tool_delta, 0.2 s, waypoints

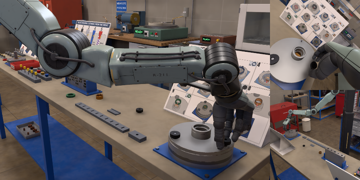R 249 350 643, 1 100 -1, 68 0 73, 45, tips 19 24 149, 31 88 150, 8 88 150, -14 49 80. Base. Camera 430, 0 31 95, 100 0 0

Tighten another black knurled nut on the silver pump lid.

R504516500500500484491t500500500i500500500m500500500r500500500 B500500500
